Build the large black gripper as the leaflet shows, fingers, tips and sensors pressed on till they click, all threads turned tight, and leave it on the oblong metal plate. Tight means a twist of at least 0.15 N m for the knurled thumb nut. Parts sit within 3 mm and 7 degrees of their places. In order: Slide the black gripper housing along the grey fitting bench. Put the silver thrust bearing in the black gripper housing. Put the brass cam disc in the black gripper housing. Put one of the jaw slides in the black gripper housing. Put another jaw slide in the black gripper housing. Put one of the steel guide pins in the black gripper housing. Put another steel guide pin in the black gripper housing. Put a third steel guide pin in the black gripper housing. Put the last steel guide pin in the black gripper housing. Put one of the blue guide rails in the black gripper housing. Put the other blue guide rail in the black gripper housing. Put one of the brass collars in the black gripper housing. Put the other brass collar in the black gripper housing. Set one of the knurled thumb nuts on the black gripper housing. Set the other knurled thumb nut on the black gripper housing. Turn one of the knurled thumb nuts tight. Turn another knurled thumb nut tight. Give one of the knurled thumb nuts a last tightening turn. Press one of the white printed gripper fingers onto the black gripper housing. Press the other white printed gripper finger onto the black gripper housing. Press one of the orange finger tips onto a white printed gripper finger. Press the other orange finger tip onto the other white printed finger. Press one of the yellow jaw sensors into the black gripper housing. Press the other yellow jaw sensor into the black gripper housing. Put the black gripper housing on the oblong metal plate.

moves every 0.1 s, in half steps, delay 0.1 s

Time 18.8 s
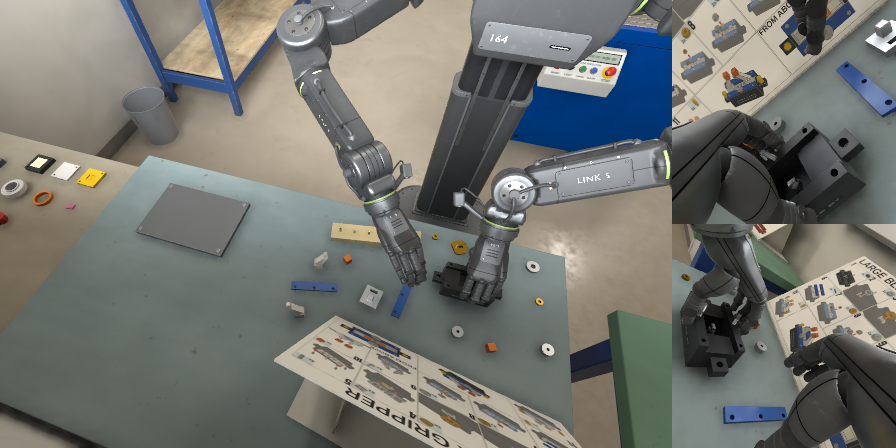C557 R531650328513598482545478413080t513490603i518589604m503590605r489590602l476588586e483593421 L562661321502600500531499595053t513492605i518427605m503427605r489427602l476431592e638583344

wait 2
L504500502t500486499i500508500m501504500r500502500
Lt501500500i500501500m500501500r500501500
Lt500501500i500499500m500499500r500499500l500499500
Lt500501500i500498500m500498500r500498500
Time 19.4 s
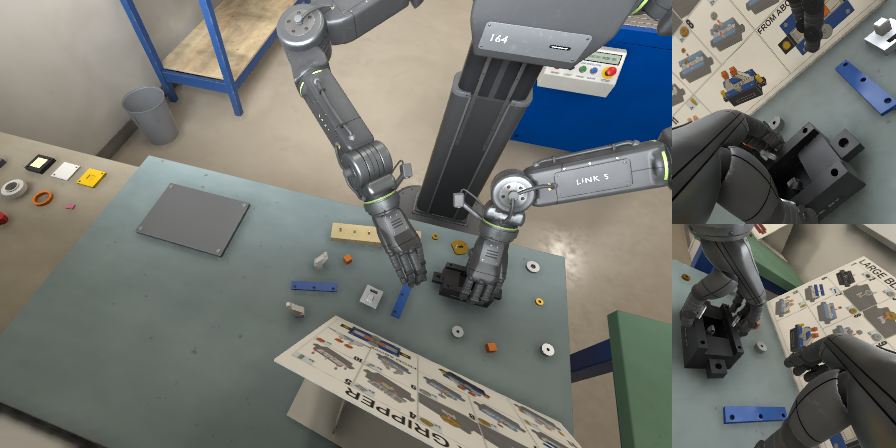C557 R531650328513598482545478413080t513490603i518589604m503590605r489590602l476588586e483593421 L563661321502600500531499595056t513495605i518426605m503426606r489426602l476430592e638583344

R504498502 Lt499501500i500498500m500497500r500497500l500497500
Lt500502500i500497500m500497500r500497500l500496500
Lt500509500i500492500m500492500r500492500l500492498
Lt500511500m500490500r500491500l500490497
Li500494500m500494500l500490496
hold
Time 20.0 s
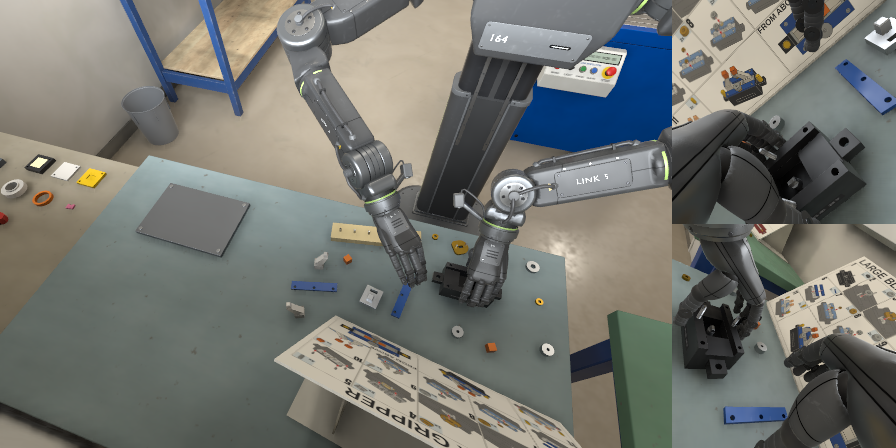C557 R531650328513598482545478413080t513490603i518589604m503590605r489590602l476588586e484593420 L563661321502600500531499595075t513505605i518417605m503416606r489417602l476420590e638583344

L502492502e492490499
L502480502e498482498
L502468502
L502460502
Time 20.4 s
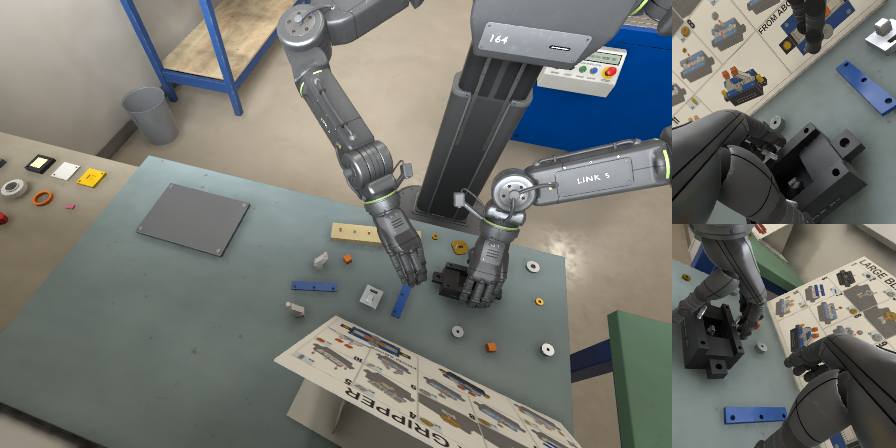C557 R531650328513598482545478413080t513490603i518589604m503590605r489590602l476588586e484593420 L563659321502600500531499595078t513506605i518416606m503416606r489415602l476416588e638581344

L502462502
L502464502
L502472500
hold
